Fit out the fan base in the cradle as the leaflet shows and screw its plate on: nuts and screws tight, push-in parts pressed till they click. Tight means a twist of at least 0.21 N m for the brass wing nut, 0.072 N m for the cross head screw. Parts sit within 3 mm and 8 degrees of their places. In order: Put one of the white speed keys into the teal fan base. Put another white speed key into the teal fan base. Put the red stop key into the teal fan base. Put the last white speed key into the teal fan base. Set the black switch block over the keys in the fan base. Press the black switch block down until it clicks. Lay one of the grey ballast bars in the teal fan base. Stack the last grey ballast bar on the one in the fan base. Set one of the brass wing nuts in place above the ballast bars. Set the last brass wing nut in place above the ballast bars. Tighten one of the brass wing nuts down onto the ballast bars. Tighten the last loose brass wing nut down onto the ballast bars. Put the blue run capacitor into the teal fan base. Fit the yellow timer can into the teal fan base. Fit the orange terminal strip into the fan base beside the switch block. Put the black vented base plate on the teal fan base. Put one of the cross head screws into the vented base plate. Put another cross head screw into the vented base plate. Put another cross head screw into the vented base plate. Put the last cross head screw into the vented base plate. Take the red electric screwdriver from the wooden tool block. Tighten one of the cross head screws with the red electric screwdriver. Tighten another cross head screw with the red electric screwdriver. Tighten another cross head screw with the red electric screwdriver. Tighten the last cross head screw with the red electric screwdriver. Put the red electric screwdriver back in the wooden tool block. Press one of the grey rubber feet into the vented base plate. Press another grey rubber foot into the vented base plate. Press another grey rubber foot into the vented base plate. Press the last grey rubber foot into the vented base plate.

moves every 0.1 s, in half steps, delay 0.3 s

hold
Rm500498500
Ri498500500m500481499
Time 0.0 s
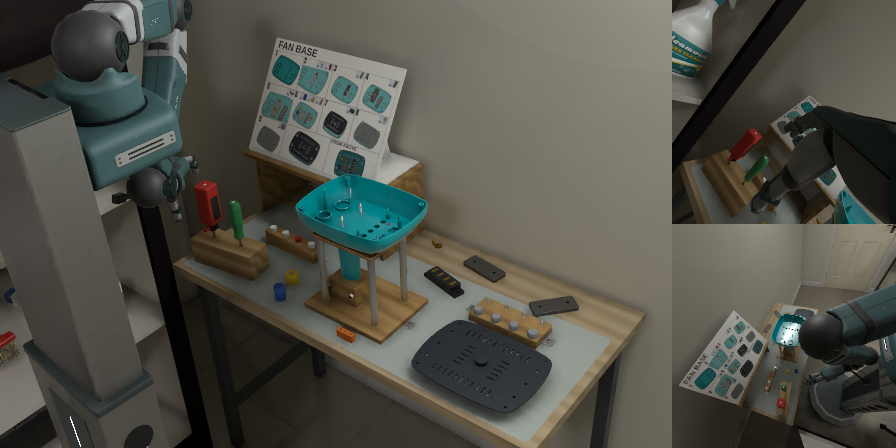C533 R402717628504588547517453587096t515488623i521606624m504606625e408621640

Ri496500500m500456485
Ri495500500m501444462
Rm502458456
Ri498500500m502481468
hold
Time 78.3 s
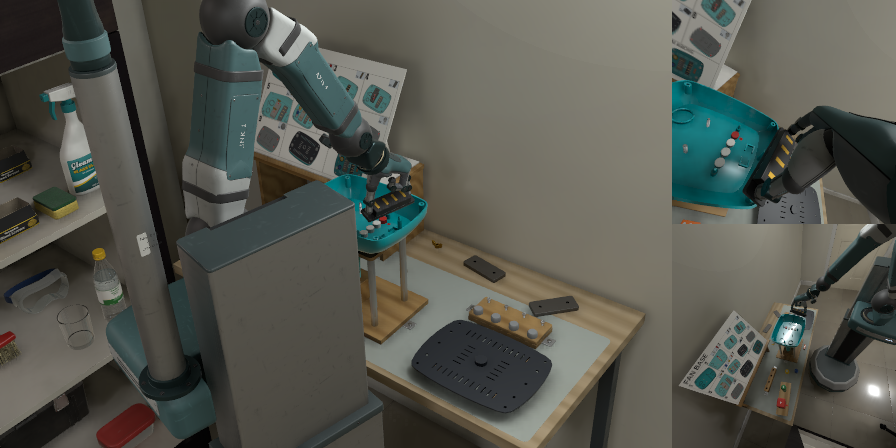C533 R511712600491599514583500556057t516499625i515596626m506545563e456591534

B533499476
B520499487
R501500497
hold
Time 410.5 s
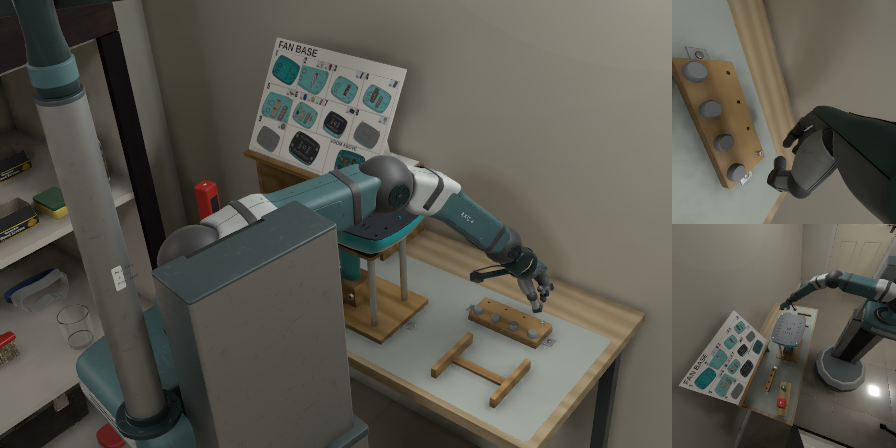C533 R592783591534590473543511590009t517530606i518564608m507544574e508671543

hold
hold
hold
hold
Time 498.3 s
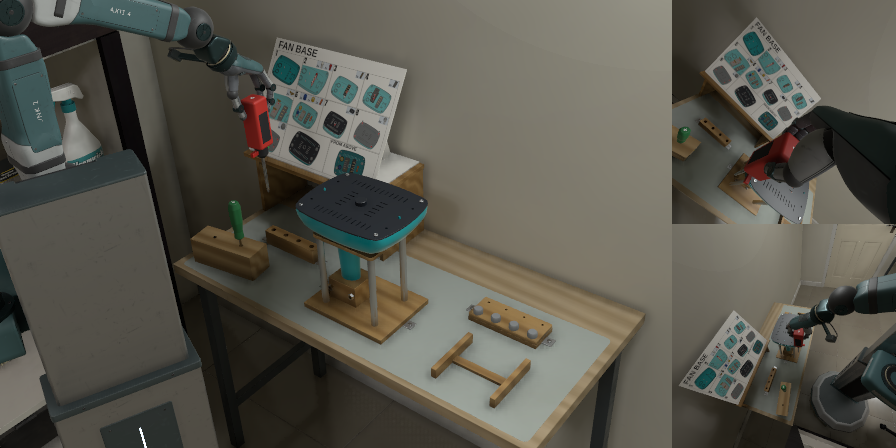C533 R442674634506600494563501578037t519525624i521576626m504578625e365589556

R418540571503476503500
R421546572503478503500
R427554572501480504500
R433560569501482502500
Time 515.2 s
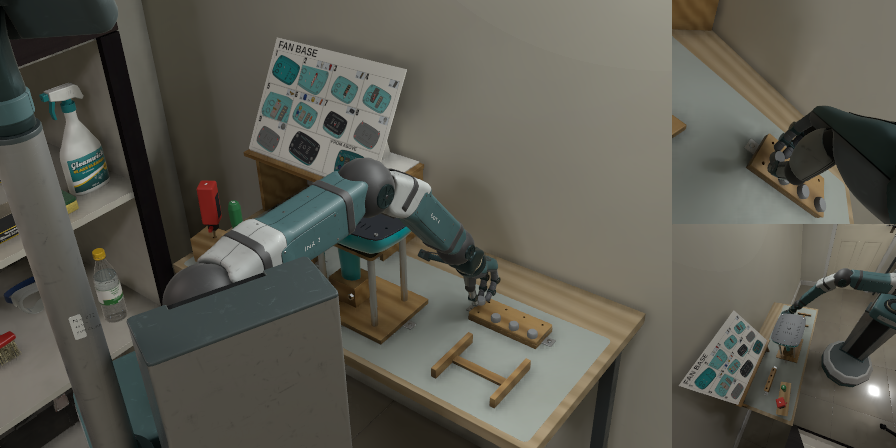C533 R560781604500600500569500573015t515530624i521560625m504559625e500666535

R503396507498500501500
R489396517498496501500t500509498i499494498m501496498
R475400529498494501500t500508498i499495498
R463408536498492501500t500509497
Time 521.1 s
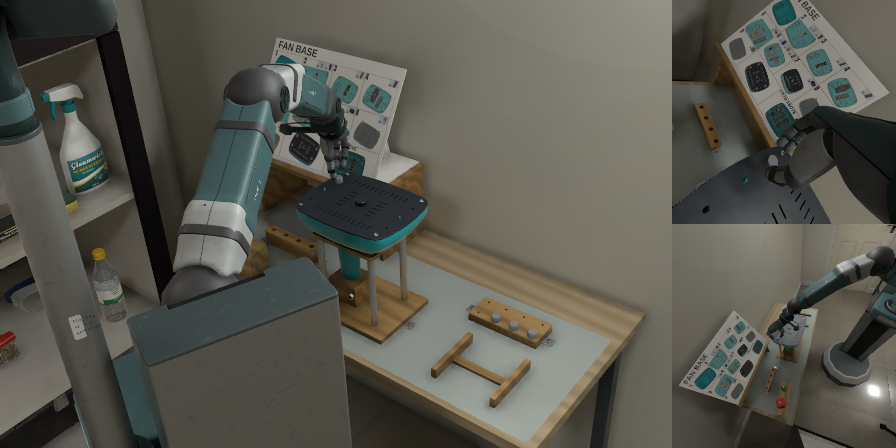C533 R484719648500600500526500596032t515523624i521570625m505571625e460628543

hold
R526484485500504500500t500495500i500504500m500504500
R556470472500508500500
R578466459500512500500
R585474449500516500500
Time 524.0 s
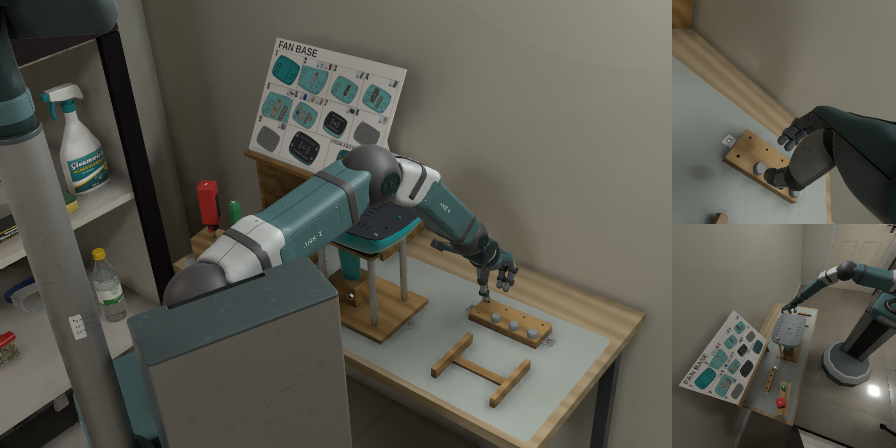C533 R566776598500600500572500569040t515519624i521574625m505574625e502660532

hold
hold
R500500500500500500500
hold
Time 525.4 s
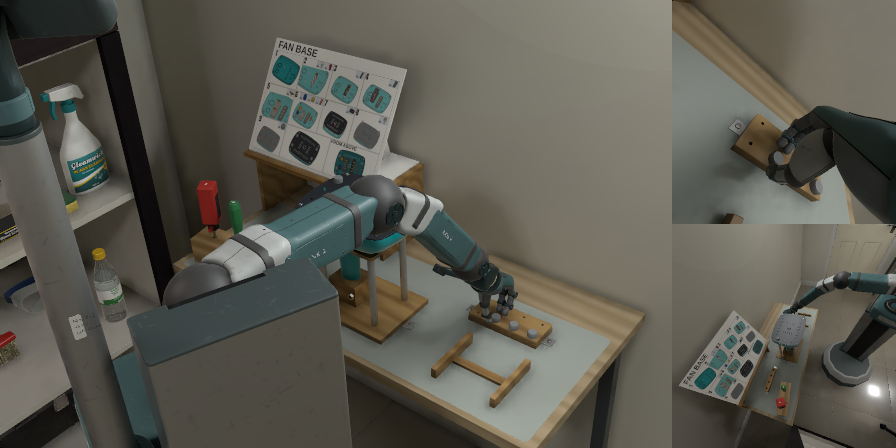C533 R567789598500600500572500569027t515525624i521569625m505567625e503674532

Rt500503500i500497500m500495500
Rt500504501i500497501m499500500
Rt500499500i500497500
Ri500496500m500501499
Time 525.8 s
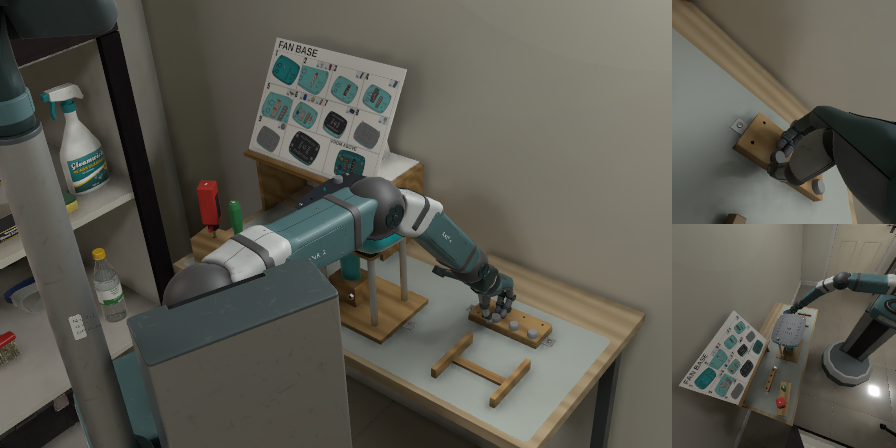C533 R567790598500600500572500569020t515528624i521565625m505562625e503675532

Ri500494500
Ri500497500
Rt500505499i500499499m500498500
Rt500509498i500497498m500497499
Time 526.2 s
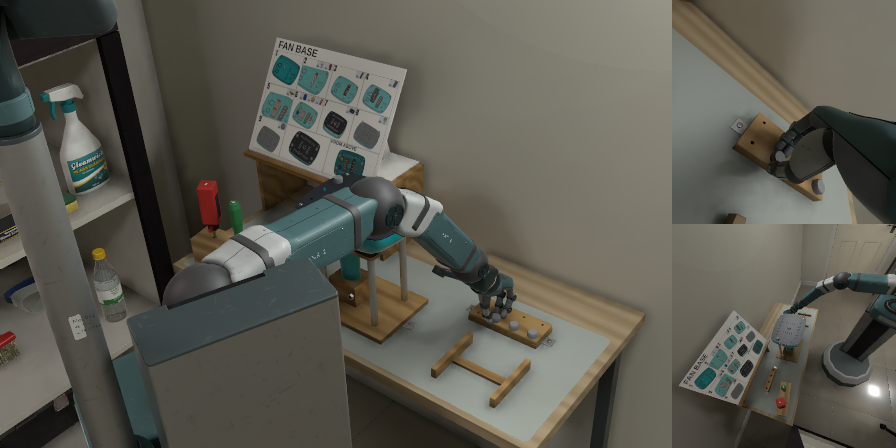C533 R567790598500600500572500569018t515529625i521562625m504562626e503675532

Rt500507499i500498499
Rt500507499i500496499
Ri499495498m500497499
hold
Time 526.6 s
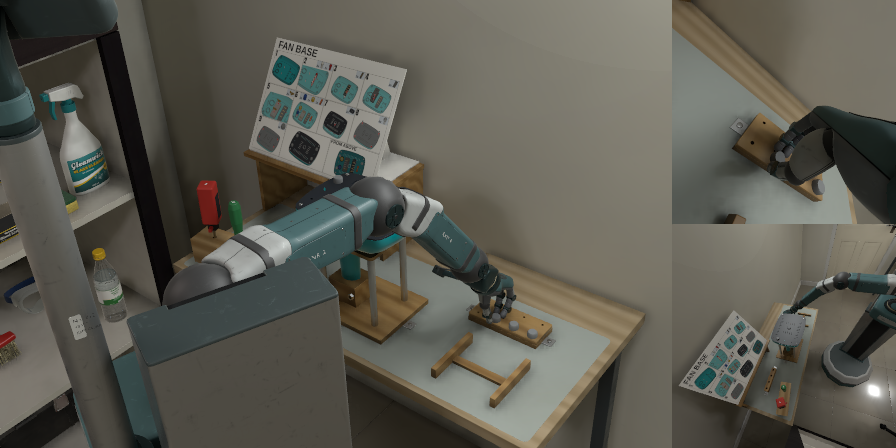C533 R567790598500600500572500569016t515530624i521561625m504561625e503675532

R502494499501502502500t501508498m500496499
R502486499i500496499
R500478500
R498474501
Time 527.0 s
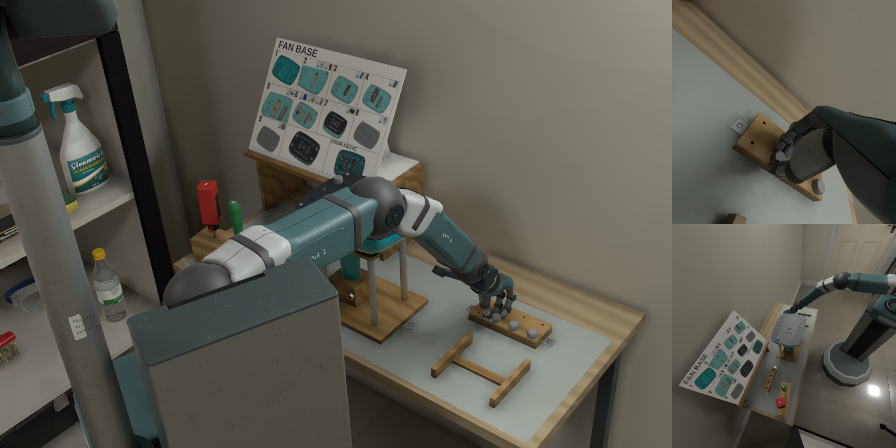C533 R567790598500600500572500569015t515530624i521560625m504561625e503675532

R498462501
R496448501498498501500
R491422506
R486406508500498500500
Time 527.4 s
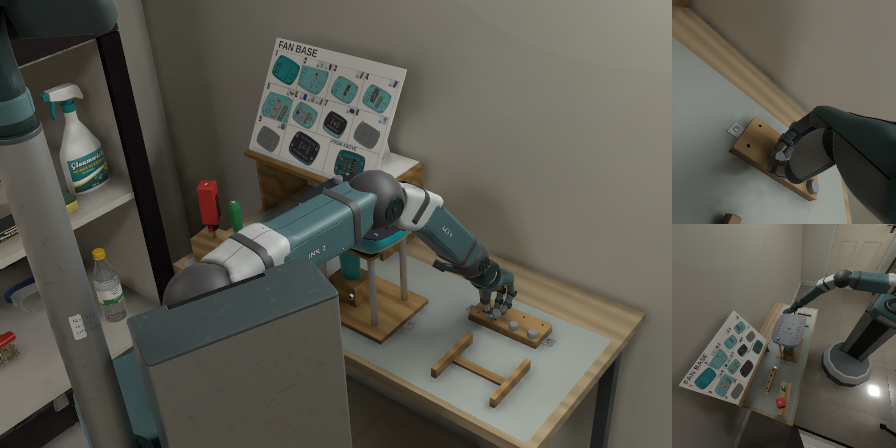C533 R567785598500600500573500568015t516531624i521560625m504561625e503671532

R477398511500496500500
R466398513498494501500t500510497i500494498
R457400517498492501500t500511497m500496498
R452404521498492501500i499493498
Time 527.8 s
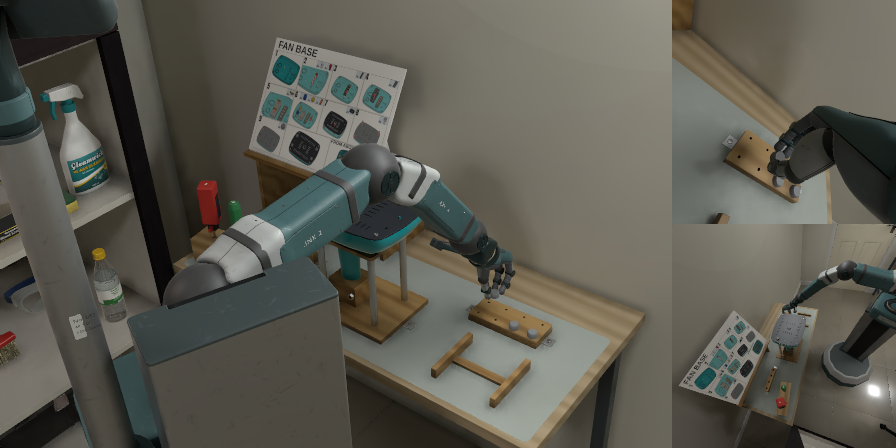C533 R565770599500600500572500569015t516531624i521560625m504561625e501657532

R449406522499492503500
R447406523499492503500t500511497m501495498
R442408523500490500500i500494498
R439412524500490500500
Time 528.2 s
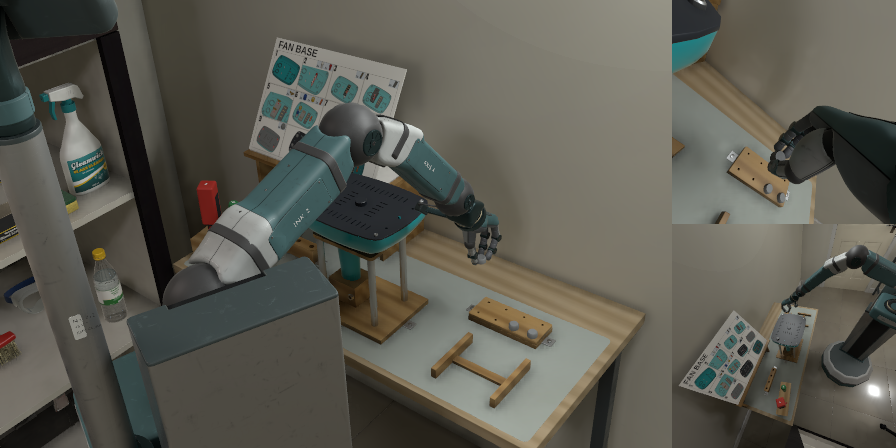C533 R557749602500600500568500573014t516531624i521560625m504560625e494639530

R432416524500490500500
R426424525500488500500
R417444528498486501500
R415468531498486501500
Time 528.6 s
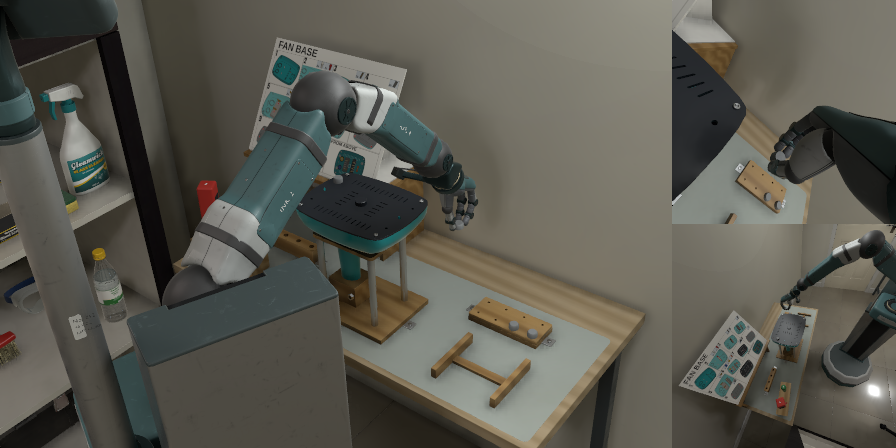C533 R543728607500600500563500578014t515531624i521560625m504560625e483621526

R437504527498490501500t500509498i499496499m500496499
R463532516498494501500t499508498
R483528511i500497499
R493510505i500496499
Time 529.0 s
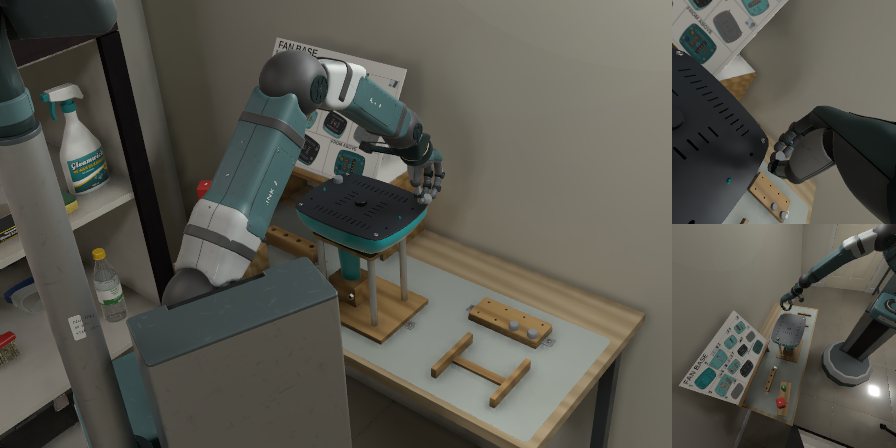C533 R529717612500600500555500583014t515531624i521560625m504560625e476615525

R496500501502500499500t500508498
hold
R500500500
hold
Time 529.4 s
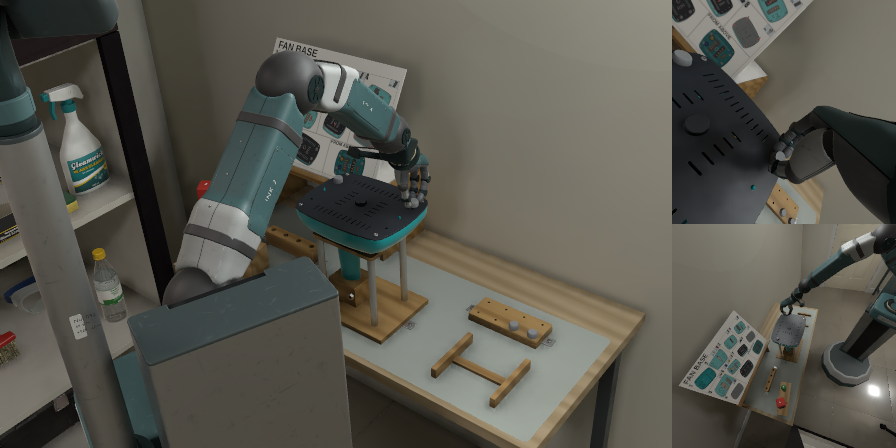C533 R524722614499600499553501585015t515531624i521560625m504561625e475617527

hold
R501500502497498499500
R499502503497496499500
R499504503497496499500
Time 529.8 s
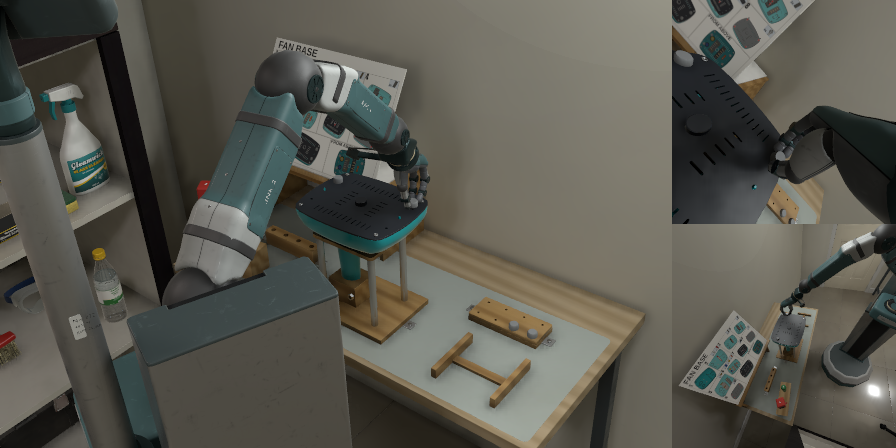C533 R524722614500600500553500585015t515531624i521560625m504561626e475617527

R500506500
R500506500
R500508500
hold
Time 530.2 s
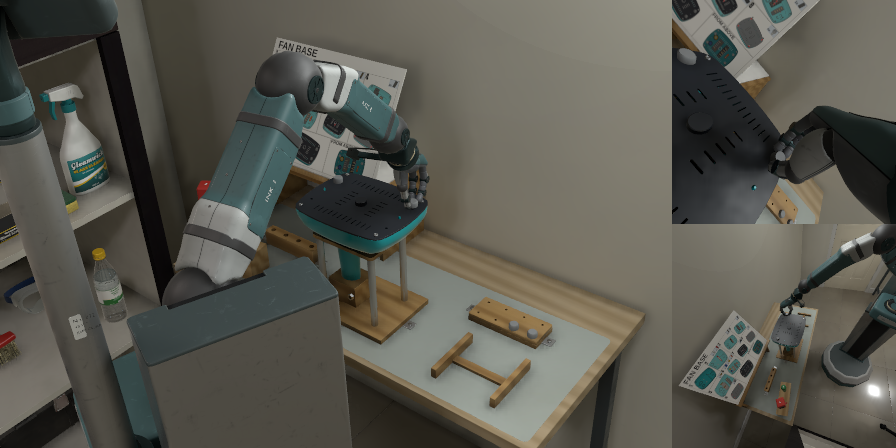C533 R524722614501600498551501586015t515531624i521560625m504561626e475617528

hold
hold
hold
R500506500
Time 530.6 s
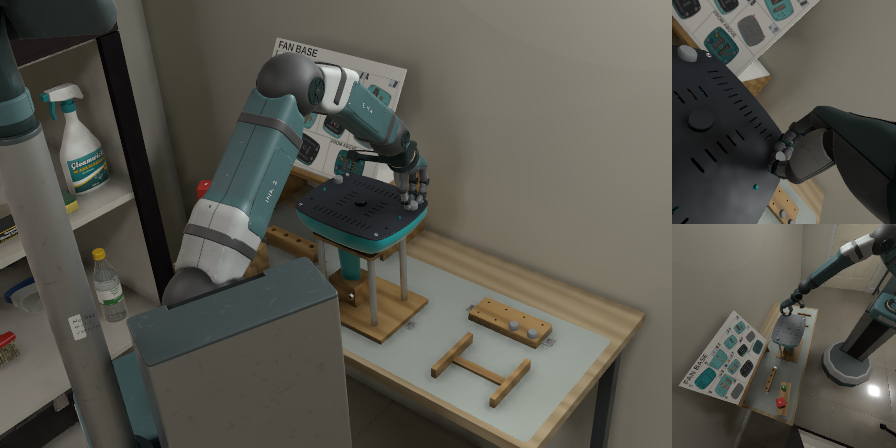C533 R524724614501600498551501586015t515531624i521560625m504561625e475618528

R500510500
R500512500
R500512500
R500514500t501510497m500496498
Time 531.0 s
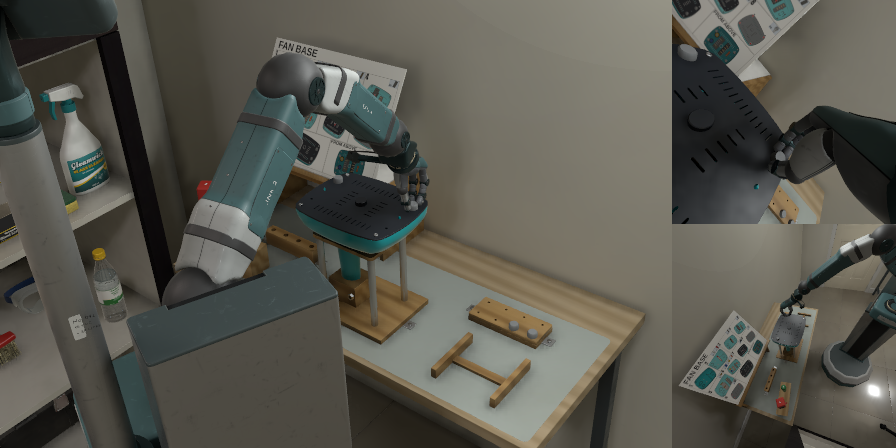C533 R524724614501600498551501586015t515531624i521560625m504561625e475618528

R500516500t501512497i500495499m500495498
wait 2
R500508500t501506498i500498499m500498499
R500502500t500501500i500501500m500501500
R500500500t500498500i500503500m500502500
Rt500496500i500505500m500504500
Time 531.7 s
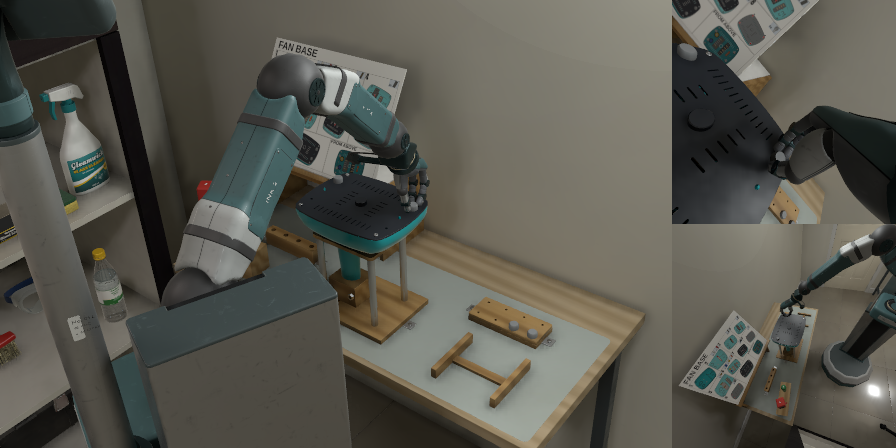C533 R524725614501600499551500586014t515530624i521559625m504560625e475619529

R502494499t500493500i500510500m500509500
R502486499i500510500
R500474500t500497500i500507500
R500466500i500502500
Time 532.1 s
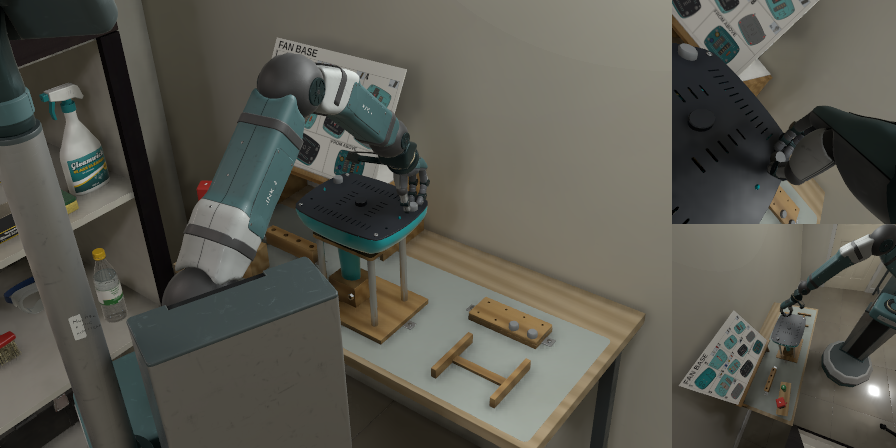C533 R524725614501600498551501586021t515527624i521562625m504563625e475618528

R500476500t500501500i500499500
R500490500
hold
hold
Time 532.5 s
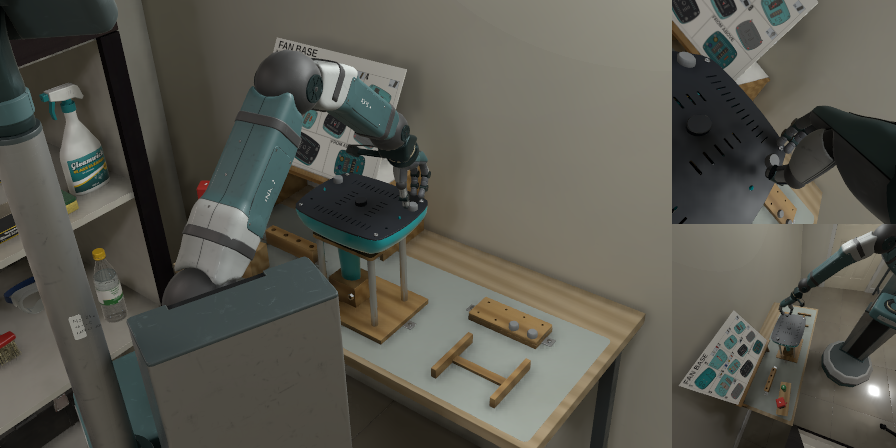C533 R524720614501600498551501586033t515523624i521571625m504570625e474616527

R526488490500504500500t500496500i500505500m500504500
R554482479500510500500
R574504469502514499500
R579538465502516499500
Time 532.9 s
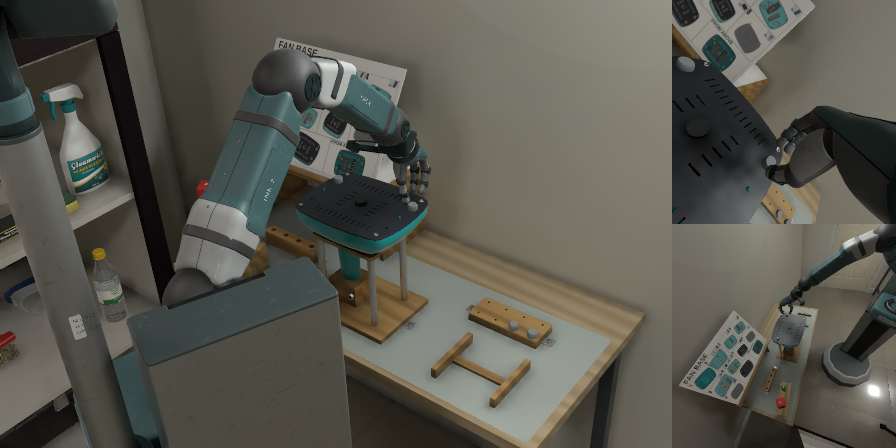C533 R524718614501600498551501586031t515524624i521570625m504570625e474616527

R577562466500514500500
R572572465500514500500
R566578466502512499500
R561580470502512499500
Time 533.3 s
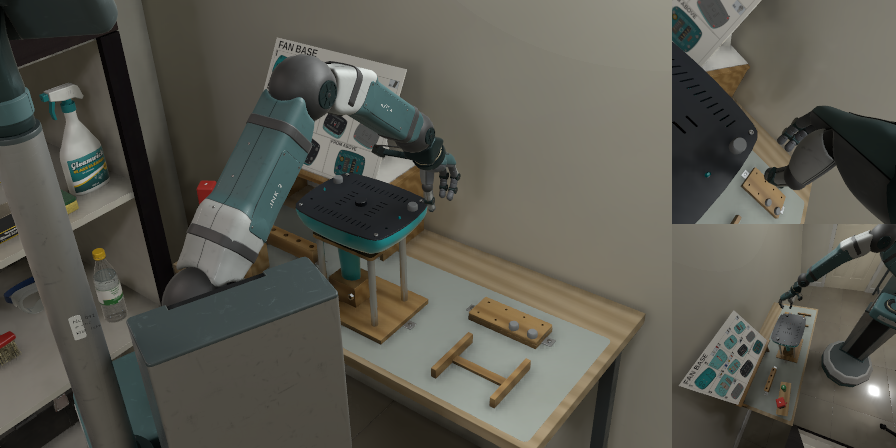C533 R541724607500600499560501580040t515520624i521575625m504574625e482620526

R557584471500512500500
R557586469500510500500
R557586469502510499500
R555586470502510499500
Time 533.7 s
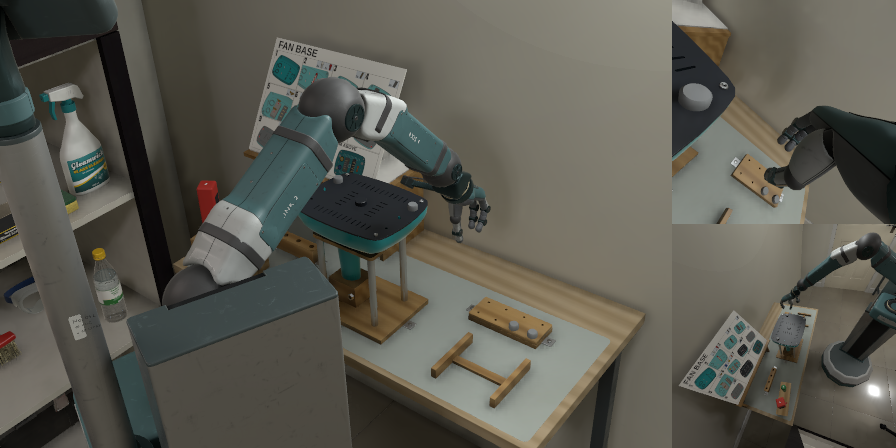C533 R553738602500600499567501574040t515520624i521575625m504574625e489628527

R553588471502510499500
R549590472502510499500
R544592476502508499500
R540594480501506497500
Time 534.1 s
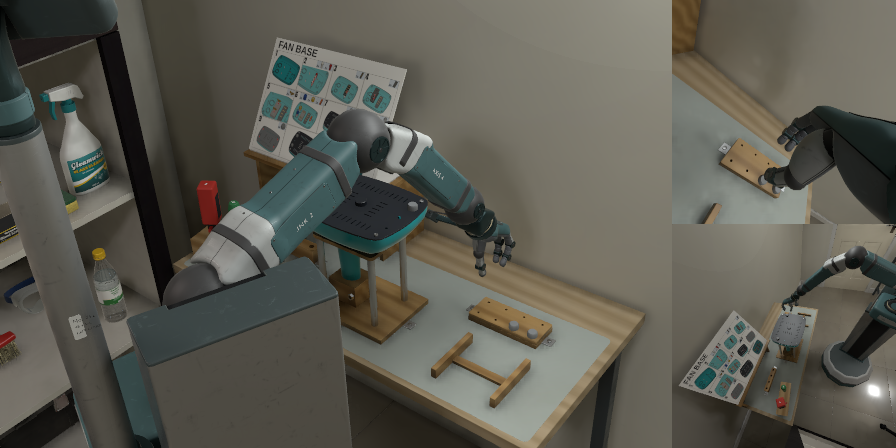C533 R564757596500600499572501569040t515520624i521575625m504574625e498642529

R530586484501504497500
R520572490
R509542494
R504514499
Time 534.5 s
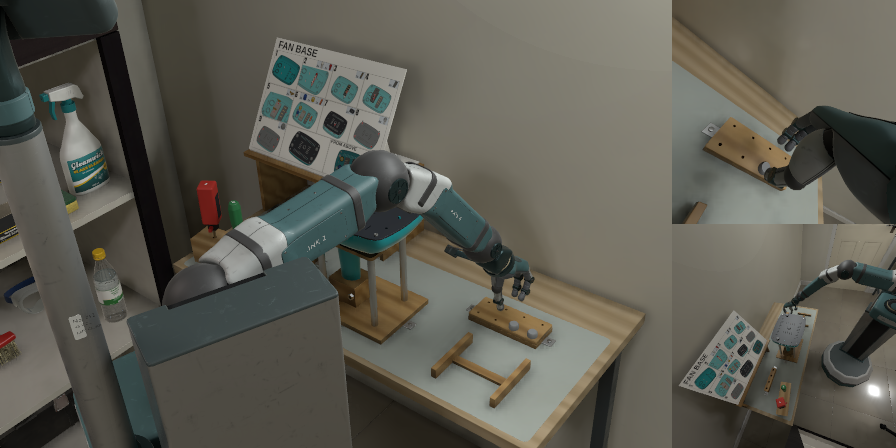C533 R573777591500600500576500565040t515520624i521575625m504574625e505661528

hold
R500500500500500500500
hold
hold
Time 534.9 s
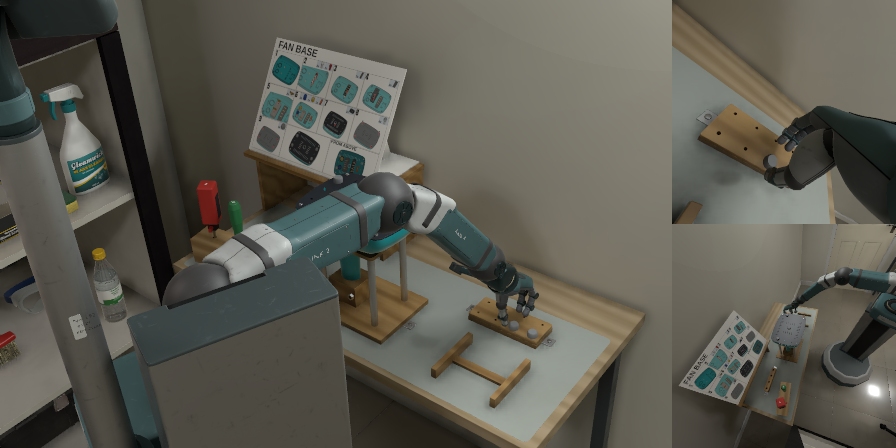C533 R575784590500600500577500564040t515520624i521575625m504574625e507671528

hold
R499510498t500506500i500496500m500495500
R499520498
R500522500t500506500i500496500m500495500
R500518500500502500500t500505500i500496500m500495500
R500514500t500504500i500496500m500495500
R500510500500500500500t500504500i500496500m500495500
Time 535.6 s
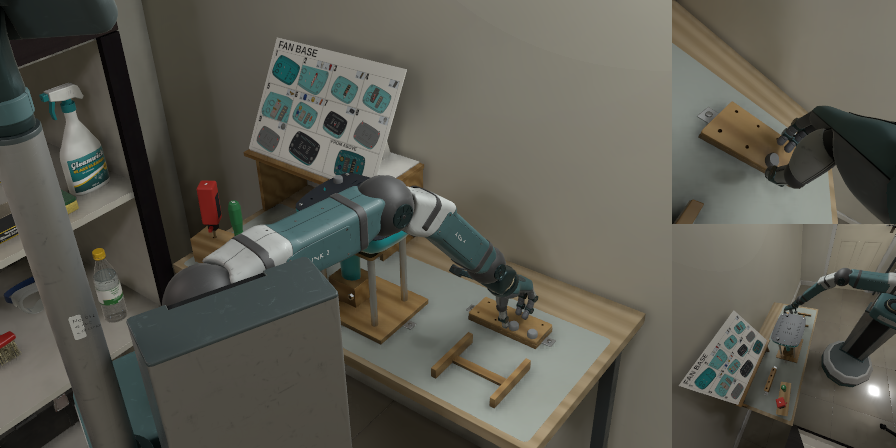C533 R575787590500600500577500564033t515524624i521572625m504571625e507673528

Rt500504500i500496500m500495500
Rt500504500i500496500m500495500
Rt500504500i500496500m500495500
Rt500499500i500496500m501500500
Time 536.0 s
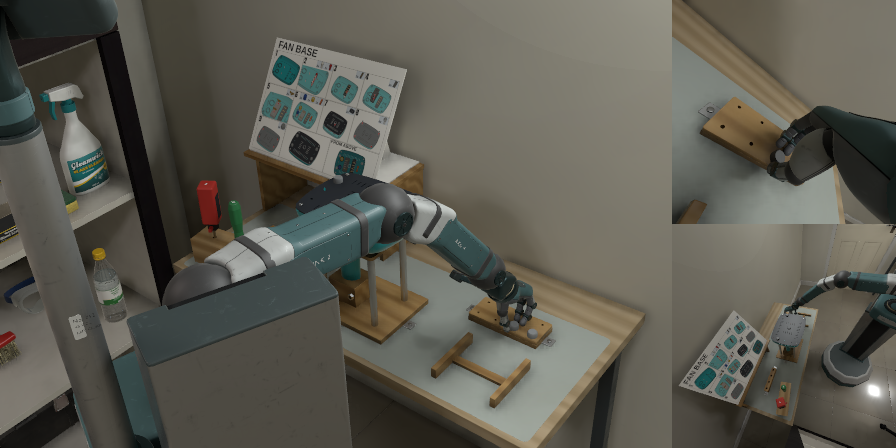C533 R575790590500600500577500564022t515529624i521567625m504565625e507676528

Ri500496500
Ri500495500
Rt500507498i500499499m500497499
Rt501512497i499497498m500495498
